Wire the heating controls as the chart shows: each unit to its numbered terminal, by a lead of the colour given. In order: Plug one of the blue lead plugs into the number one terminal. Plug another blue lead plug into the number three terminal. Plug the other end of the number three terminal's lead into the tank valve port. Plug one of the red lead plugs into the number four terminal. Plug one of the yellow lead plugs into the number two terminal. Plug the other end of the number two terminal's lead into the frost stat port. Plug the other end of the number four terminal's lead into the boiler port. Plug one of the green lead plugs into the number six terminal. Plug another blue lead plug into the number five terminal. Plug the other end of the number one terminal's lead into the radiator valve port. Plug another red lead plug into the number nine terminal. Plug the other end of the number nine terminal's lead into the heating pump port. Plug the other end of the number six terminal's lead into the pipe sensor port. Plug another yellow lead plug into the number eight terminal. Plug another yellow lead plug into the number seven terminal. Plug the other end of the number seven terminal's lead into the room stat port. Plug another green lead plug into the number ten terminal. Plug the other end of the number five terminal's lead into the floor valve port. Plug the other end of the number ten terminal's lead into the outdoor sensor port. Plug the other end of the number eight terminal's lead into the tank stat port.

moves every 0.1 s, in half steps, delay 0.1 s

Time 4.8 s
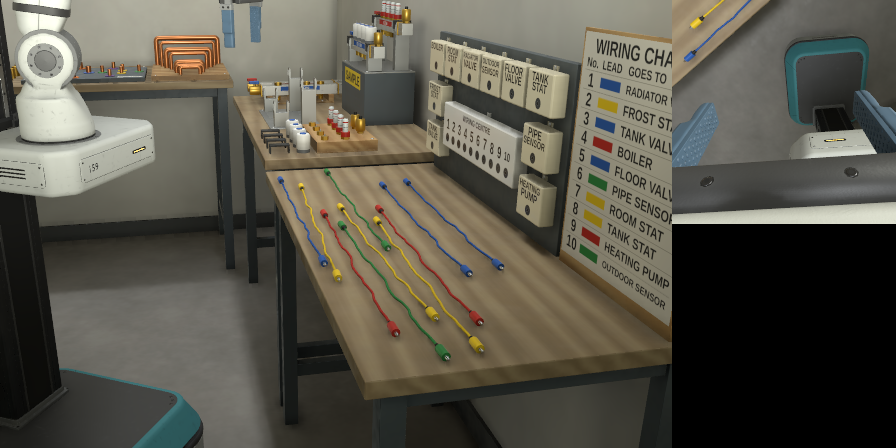C520 R450542636500600500467500406110e367447616

hold
B503500503
B510500512
B520500525
R504502501 B530501541
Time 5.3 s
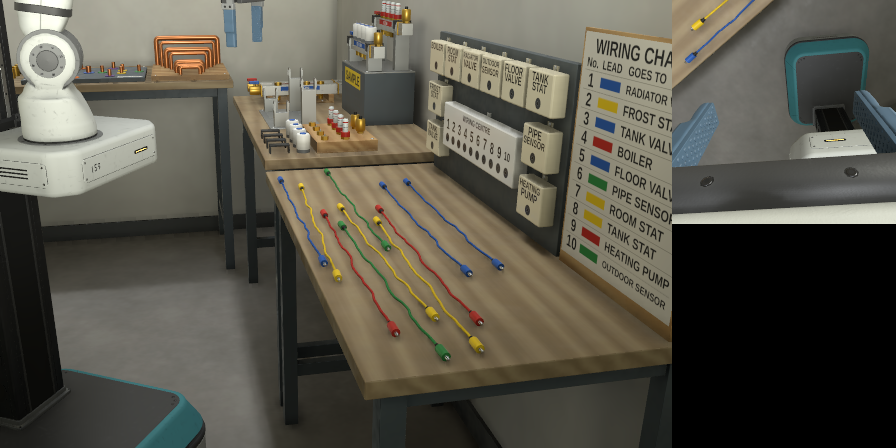C520 R452542636501600500468500405110e368447615

B539502555
R500500502 B546502567
B551504576
B551504580
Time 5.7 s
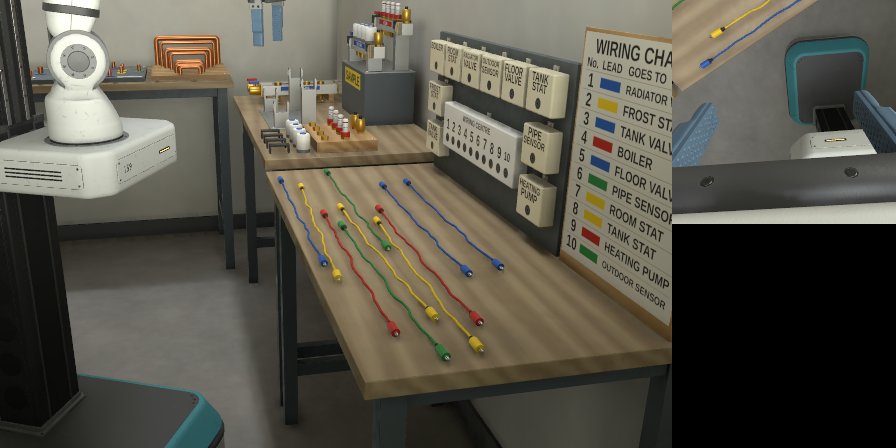C520 R465542644500600500477500403110e382447614

B549505581
B545506575
B539507563
B529507548
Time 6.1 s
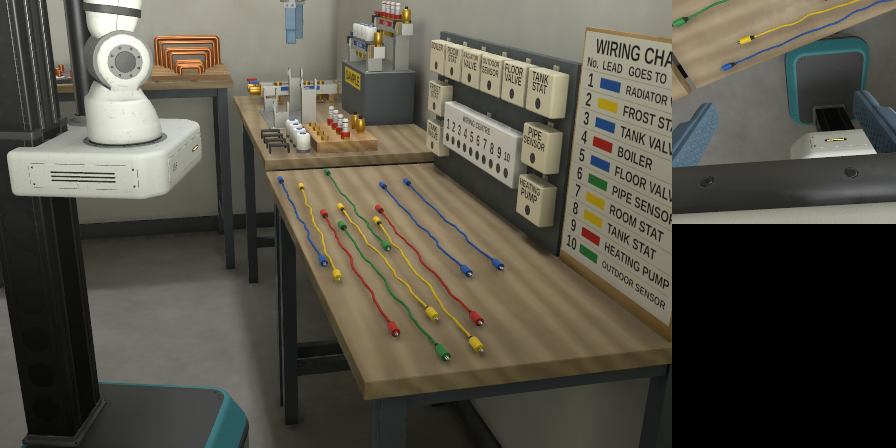C520 R477542658500600500495500400110e401447614

B519508528
R498498500
R502500498
hold
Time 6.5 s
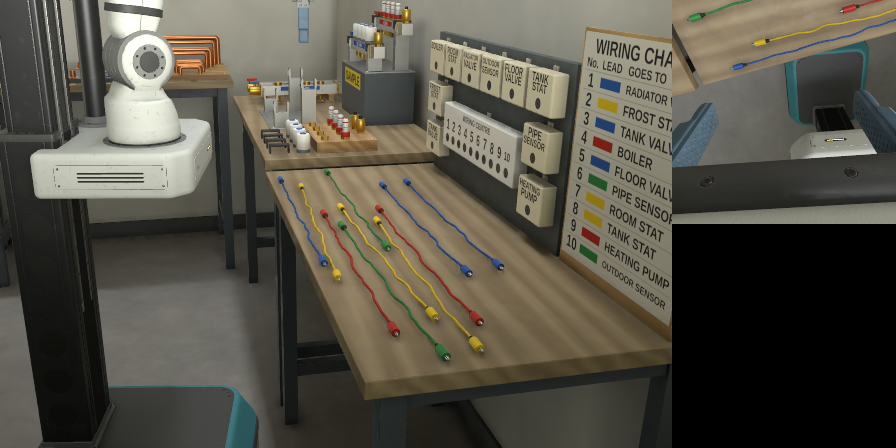C520 R481542665500600500503500400110e410447615

hold
hold
hold
R500502500 B500500500
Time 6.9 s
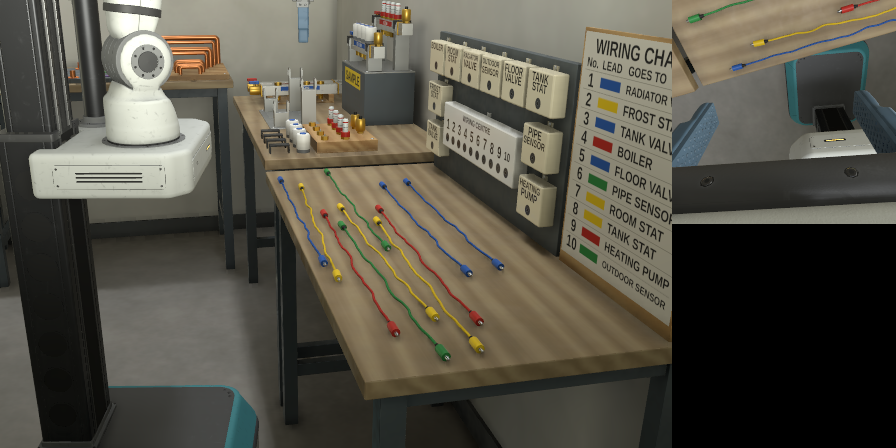C520 R480542664500600500503500400110e410447615

R498508500e500510500
R502520500e500522500
R500532500e500534500
R498540500e500540500
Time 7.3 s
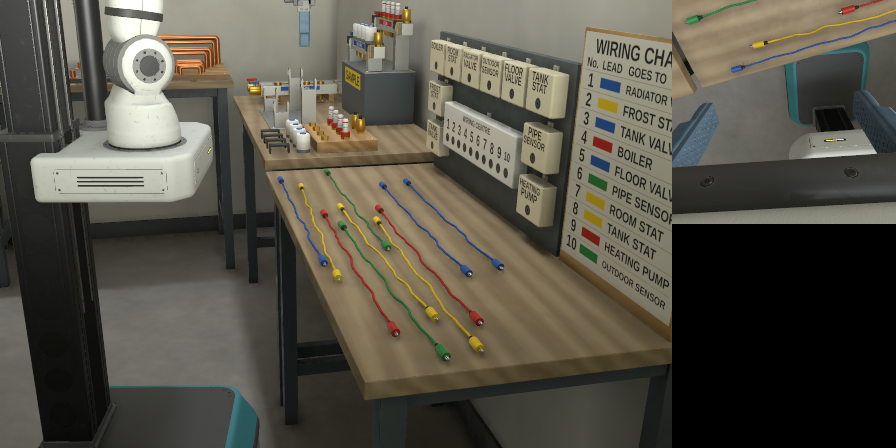C520 R481545664500600500503500400110e410449615

R500550500e502544500
R500554500e504546503
R500552500e502544502
R500544500e500544500
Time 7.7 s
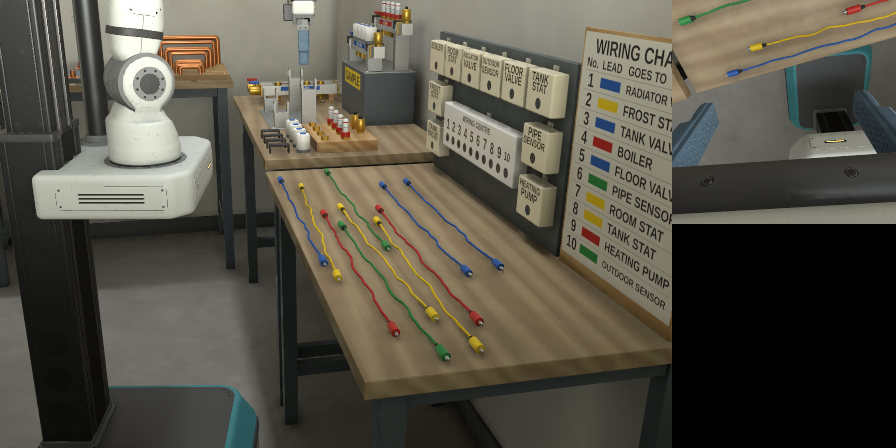C520 R480555664500600500503500400110e410458616

R500542500e498544500
R500542500e498544500
R500544500e500544500
R500542500e500544500
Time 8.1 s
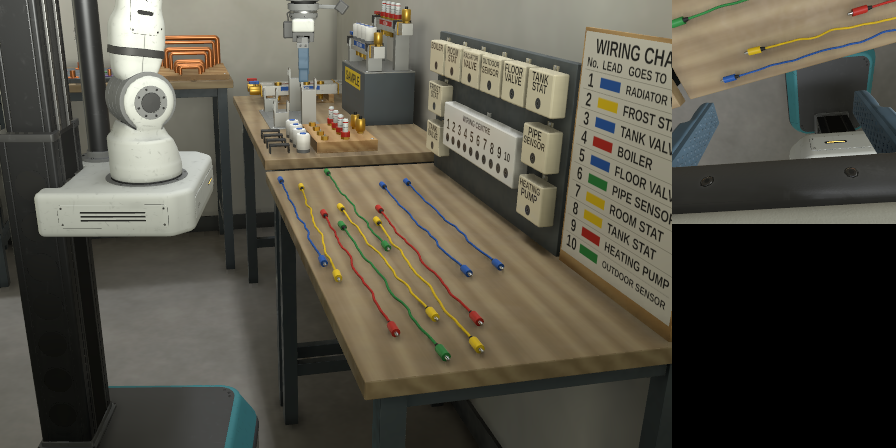C520 R480564664500600500503500400110e410467616

R500544500e500544500
R500542500e498544500
R500544500e500544500
R500544500e500544500
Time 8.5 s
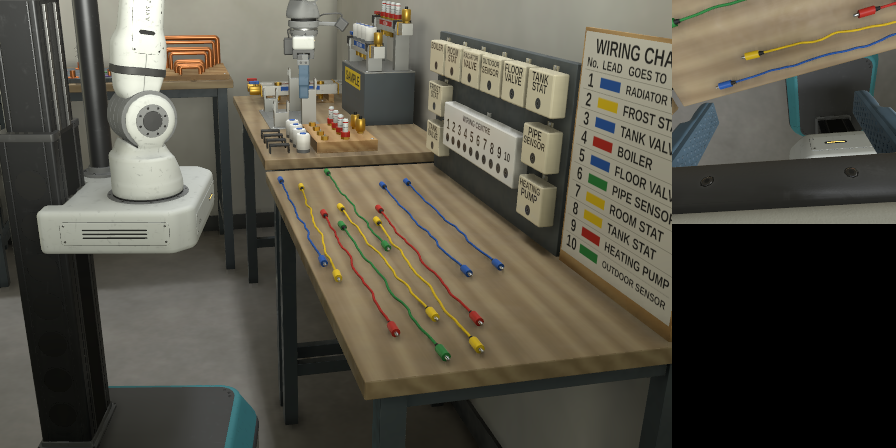C520 R480573664500600500503500400110e410476616

R500544500e500544500
R500544500e500544500
R500542500e498544500
R500542500e498544500
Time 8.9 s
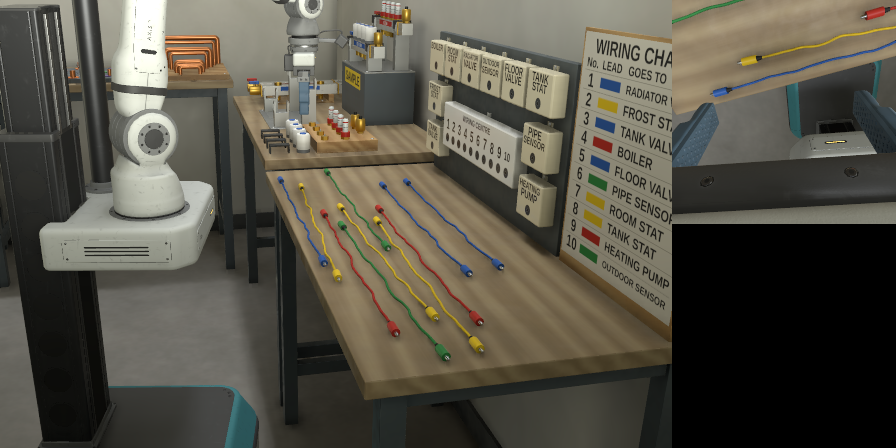C520 R480582664500600500503500400110e410485616

R500544500e500544500
R500544500e500544500
R500544500e500544500
R500538500e498544498
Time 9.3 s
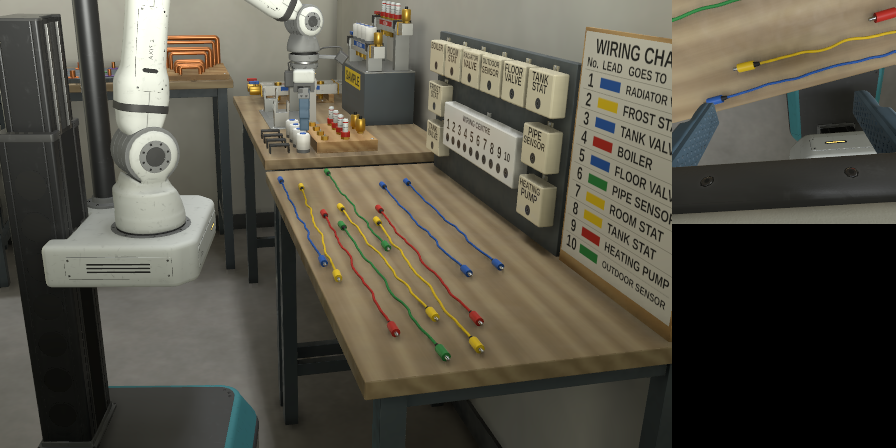C520 R480591664500600500503500400110e410494616

R500530500e494544497
R500520500e494530497
hold
hold
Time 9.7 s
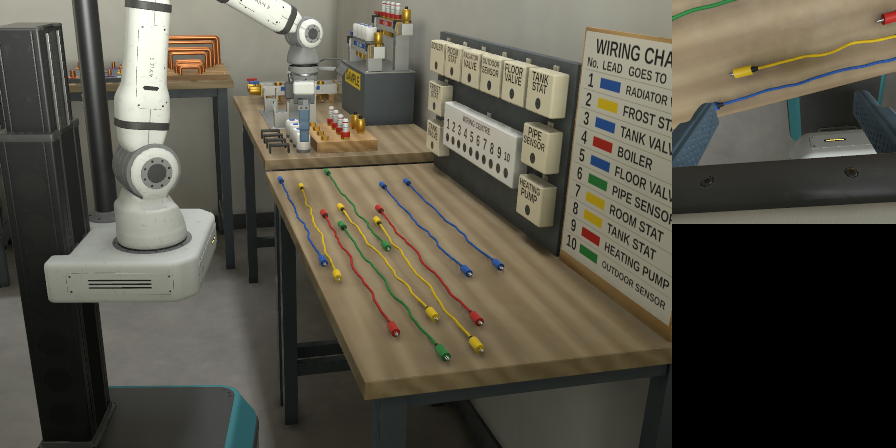C520 R480597664500600500503500400110e410502615

hold
hold
hold
R527502506501490496460
R552504514501480494460
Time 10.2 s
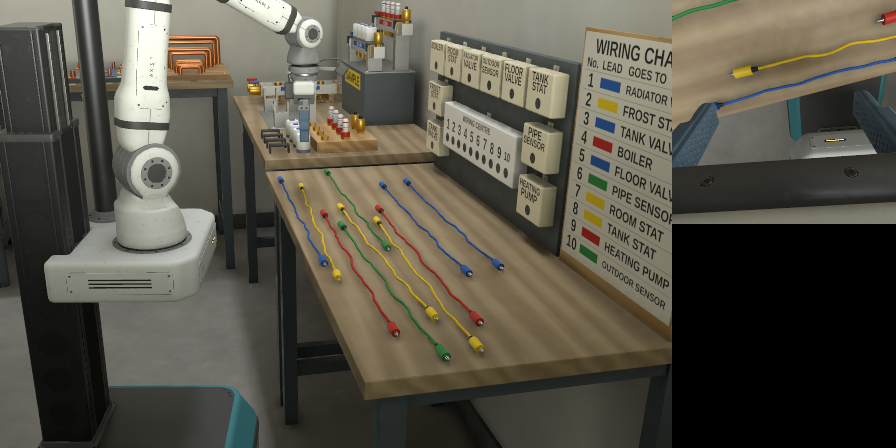C520 R480597664500600500503500400110e410502615

R564508520502470490460
R556508519502466488500
R550506516502464486500
R550506516504464486500
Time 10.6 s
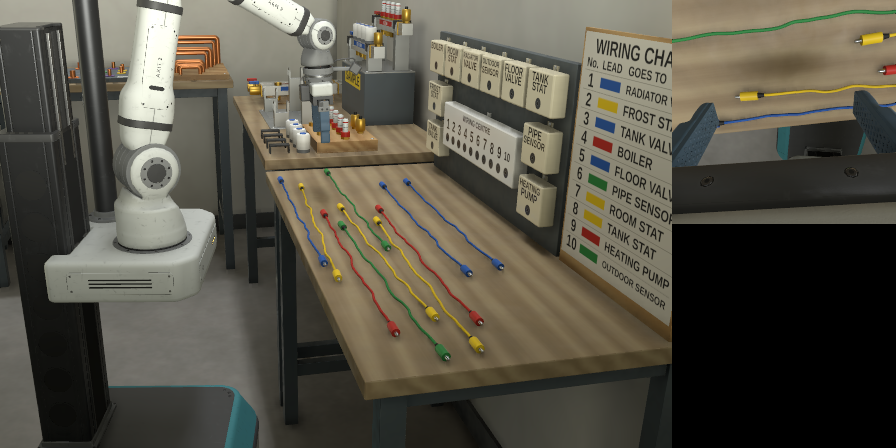C520 R491598667506600502521501402110e416503619

R550508516506464487500
R548508516506464489460
R548510518506464489460
R546512517506464489460
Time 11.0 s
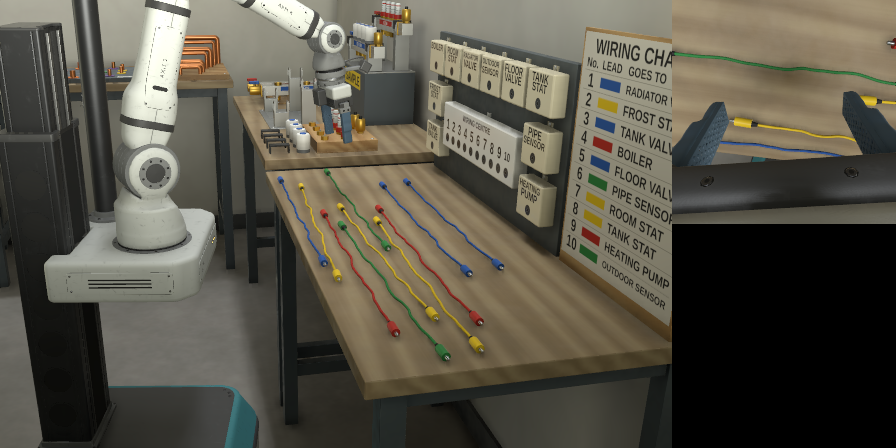C520 R501599670513599508545501411088e421504621

R546512517508464489460
R546514517508464489460
R546514519510464489462
R546514517510464489500
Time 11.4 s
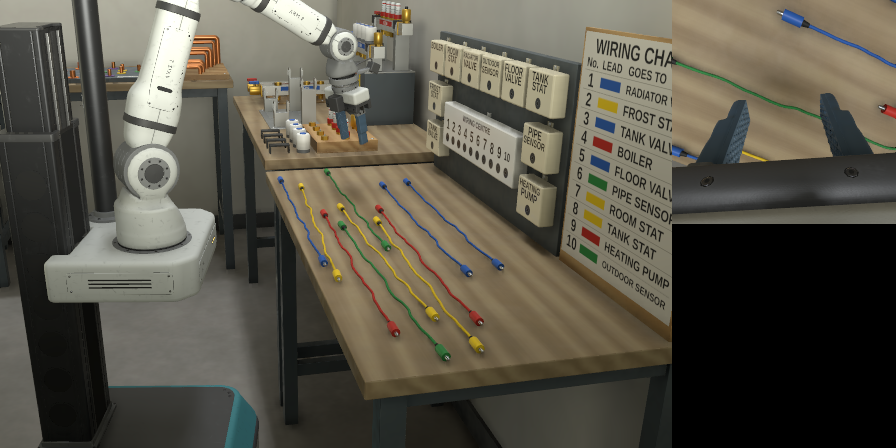C520 R511602674518597516567500425052e427506624

R544516517509464491500
R544518517511464492500
R542518519511464494500
R542516517511464494500
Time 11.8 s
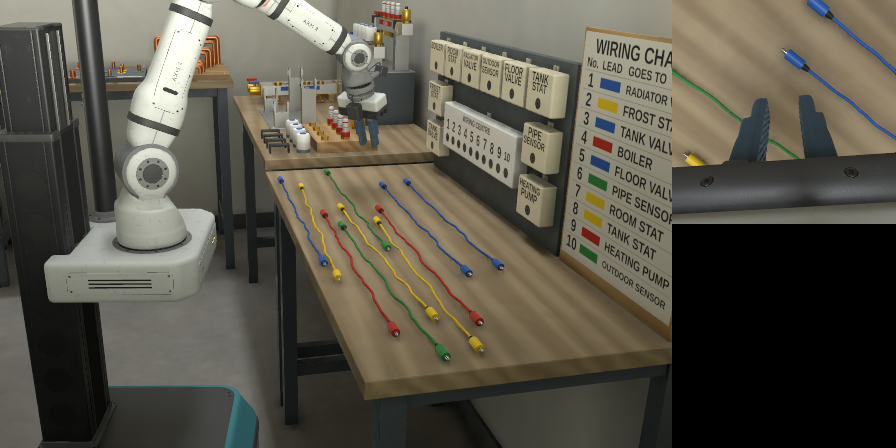C520 R520605678518594528583500445023e434509625

R540520518511464494500
R540520518513464494500
R538522516513464496500
R538524516512464498500
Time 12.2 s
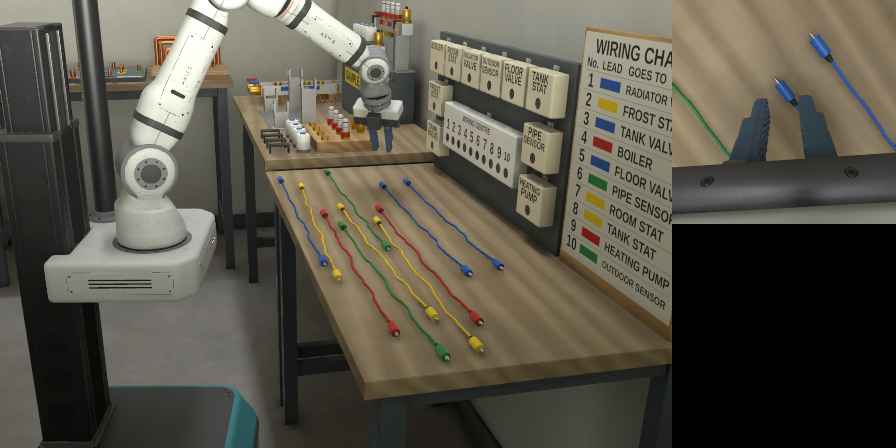C520 R528609681513591539595500467023e444513627

R536526516512464498500
R534526516514464498500
R532526515514464498500
R534528516514464500500
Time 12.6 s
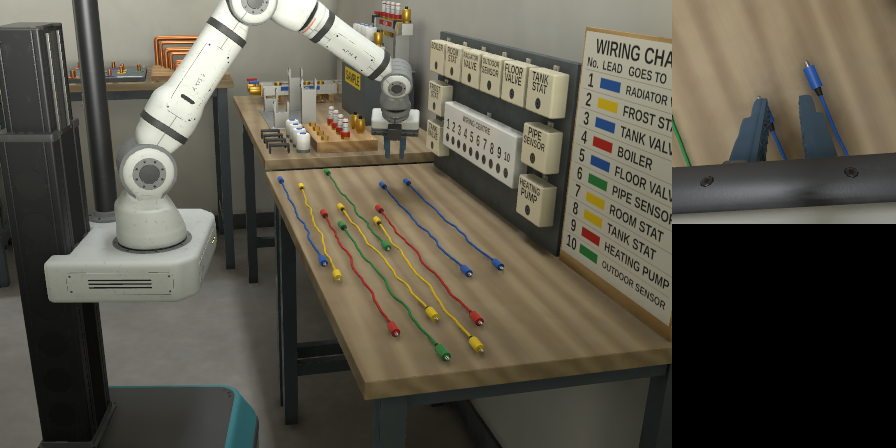C520 R536614685503587549600500493023e456521628

R536532516512466500500
R536534514510472502500
R523522510506484501500
R510508504
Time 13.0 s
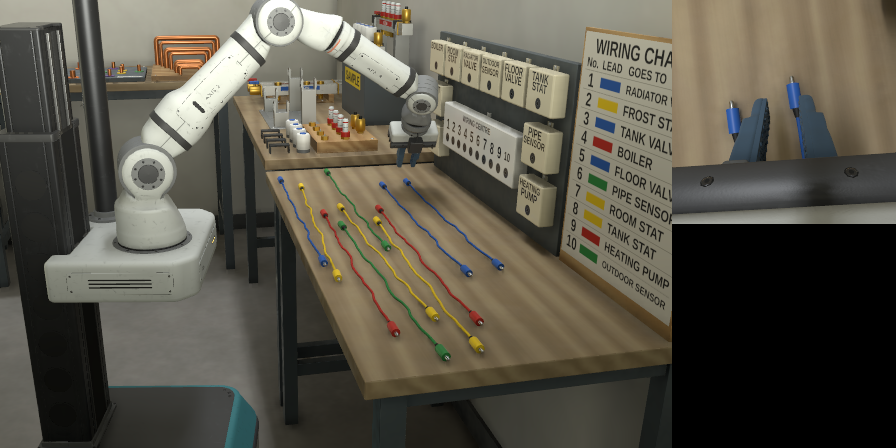C520 R543620688491582556599500516023e469531630

hold
hold
R498520512500498500500
R497538520500494500500
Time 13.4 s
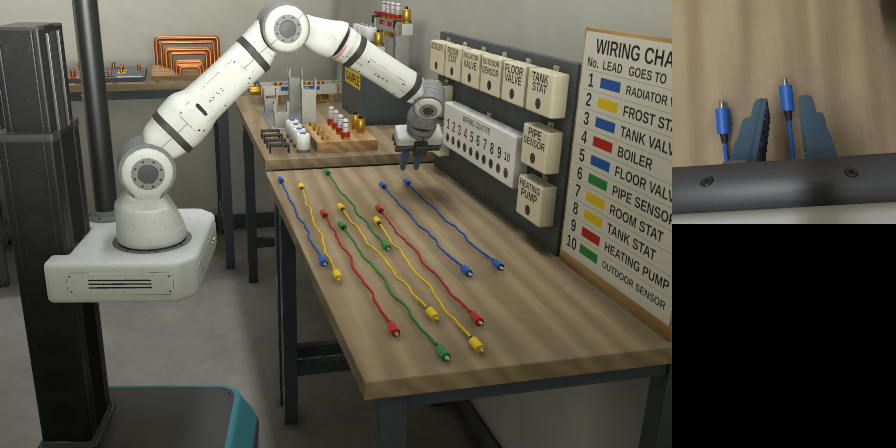C520 R544622688489582556598500519023e471533630

R499546520500494500500
R500536512500496498500
R499528504
R498528502
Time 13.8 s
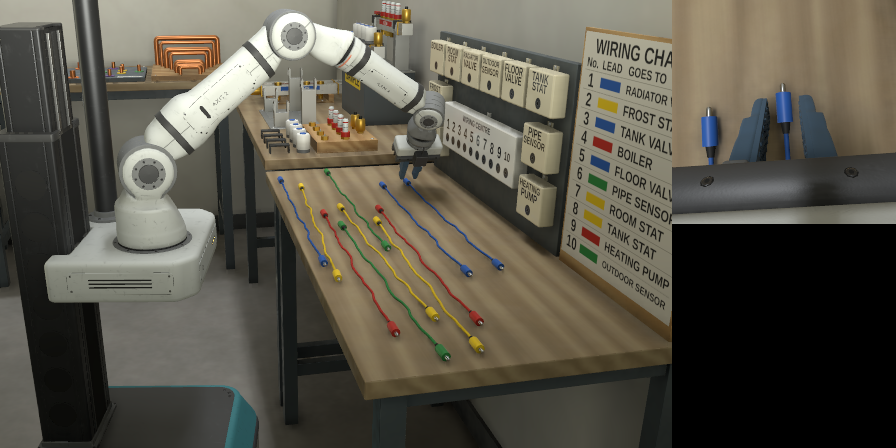C520 R544629691487582556598500522023e474537633

hold
R500506500
hold
R500502500498500500477
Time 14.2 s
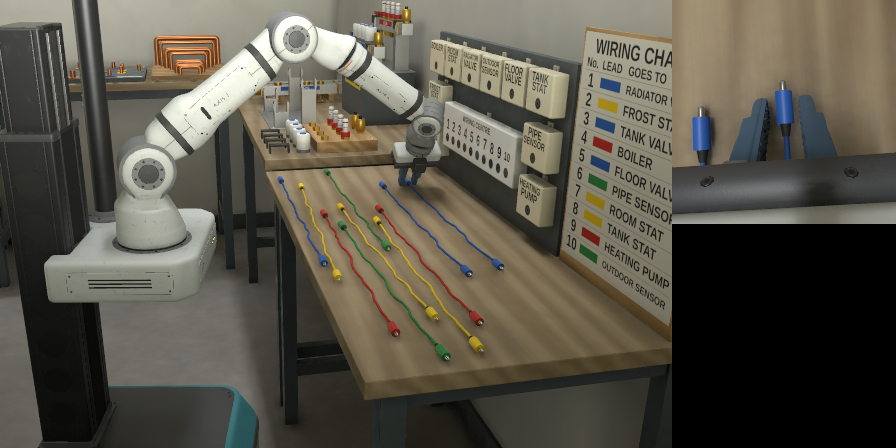C520 R544633692488582556597499522023e475539633

hold
hold
hold
hold
